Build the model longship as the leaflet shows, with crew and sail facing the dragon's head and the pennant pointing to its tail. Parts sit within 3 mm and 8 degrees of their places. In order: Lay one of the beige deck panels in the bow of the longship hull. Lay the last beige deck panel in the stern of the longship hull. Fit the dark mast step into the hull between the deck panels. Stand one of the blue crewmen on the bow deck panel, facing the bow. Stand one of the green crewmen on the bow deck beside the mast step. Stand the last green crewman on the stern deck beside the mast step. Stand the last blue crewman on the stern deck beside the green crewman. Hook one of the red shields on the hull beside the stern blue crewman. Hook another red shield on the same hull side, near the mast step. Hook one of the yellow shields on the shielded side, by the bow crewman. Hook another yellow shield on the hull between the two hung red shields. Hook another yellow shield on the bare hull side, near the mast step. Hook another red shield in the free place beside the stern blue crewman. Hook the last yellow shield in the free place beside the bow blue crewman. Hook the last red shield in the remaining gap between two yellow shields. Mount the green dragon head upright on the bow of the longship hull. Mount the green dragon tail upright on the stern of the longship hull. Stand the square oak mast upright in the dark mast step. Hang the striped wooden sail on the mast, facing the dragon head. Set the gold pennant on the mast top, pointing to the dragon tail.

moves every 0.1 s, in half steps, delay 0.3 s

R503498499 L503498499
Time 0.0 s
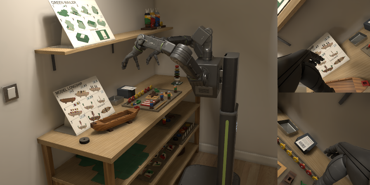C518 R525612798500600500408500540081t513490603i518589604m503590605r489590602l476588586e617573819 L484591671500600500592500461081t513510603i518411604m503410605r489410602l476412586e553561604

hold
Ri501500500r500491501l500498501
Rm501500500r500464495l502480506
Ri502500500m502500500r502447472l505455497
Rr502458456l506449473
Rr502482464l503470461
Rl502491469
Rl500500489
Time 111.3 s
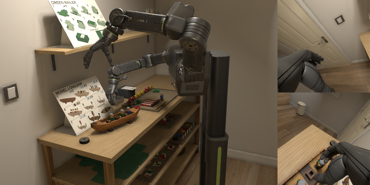C518 R460641656532595494442515420033t513516604i520562605m505562605r492534555l482533550e519588720 L456552519500600500600500503081t513510603i518411604m503410605r489410602l476412586e546523488

R574512577509578443500
R575514578511578445500
R575512578513578446500
R576512580514580447500
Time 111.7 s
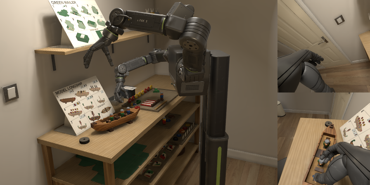C518 R474642669555580476421541454033t513516604i520562605m505562605r492534555l482533550e531582726 L456552519500600500600500503081t513510603i518411604m503410605r489410602l476412586e546523488

R576512580519580447500
R575510582520580449500
R575508582524580451500
R575506582524580454500
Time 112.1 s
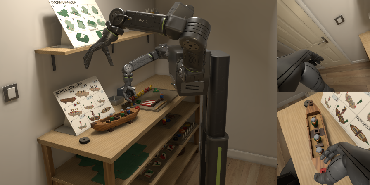C518 R487644682561563452427568496033t513516604i520562605m505562605r492534555l482533550e543574729 L456552519500600500600500503081t513510603i518411604m503410605r489410602l476412586e546523488

R577506583527580456500e556456499
R574504586530580455500
R576502588534580458500
R575500589535578459500
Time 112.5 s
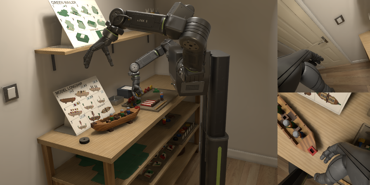C518 R499645696550555433458583536033t513516604i520562605m505562605r492534555l482533550e553565730 L456552519500600500600500503081t513510603i518411604m503410605r489410602l476412586e546523488

R572498590539578461500
R571494591540578462500
R571492591544578464500
R570490593547578466500e511452488
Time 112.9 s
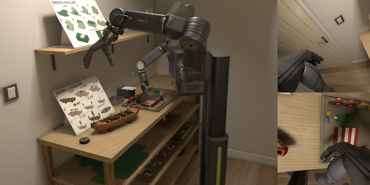C518 R512646711529559425503578563033t513516604i520562605m505562605r492534555l482533550e561558729 L456552519500600500600500503081t513510603i518411604m503410605r489410602l476412586e546523488

R568490592550576469500e495446487
R564488591553576471500e487450487
R562488590555574472500
R558490590558572474500
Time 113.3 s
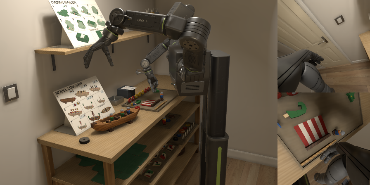C518 R523645728508575434549554568033t513516604i520562605m505562605r492534555l482533550e564549726 L456552519500600500600500503081t513510603i518411604m503410605r489410602l476412586e546523488

R554494587562570477500e472476495
R549504581561564481500
R541514571559558484500
R531534557549548488500
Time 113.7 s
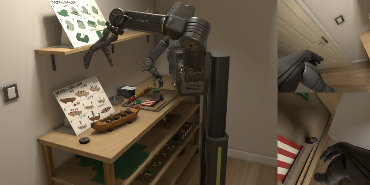C518 R533644744498593462583523551033t513516604i520562605m505562605r492534555l482533550e561544725 L456552519500600500600500503081t513510603i518411604m503410605r489410602l476412586e546523488

R523550545540536491500
R514556526528522495500
R508550513516512498500
R505532503
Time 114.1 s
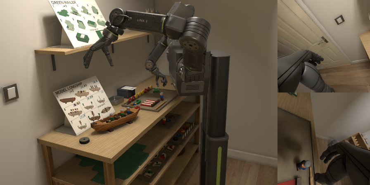C518 R538649757499600493596503527033t513516604i520562605m505562605r492534555l482533550e556547726 L456552519500600500600500503081t513510603i518411604m503410605r489410602l476412586e546523488

hold
hold
hold
hold
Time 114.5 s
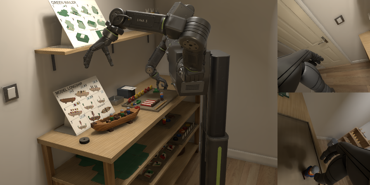C518 R539656759500600499598500521033t513516604i520562605m505562605r492534555l482533550e554552728 L456552520500600500600500503081t513510603i518411604m503410605r489410602l476412586e546523488

R499516497501500498500i500501500
R498530496t500501500i500499500
R498538496
R499534497
R501522498
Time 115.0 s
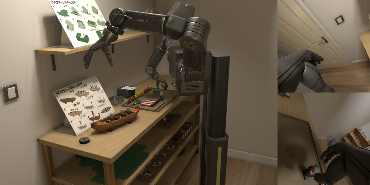C518 R539658758500600500598500521033t513516604i520563605m505562605r492534555l482533550e553555729 L456552519500600500600500503081t513510603i518411604m503410605r489410602l476412586e546523488

hold
hold
hold
Rt500502500i500498500m500497500
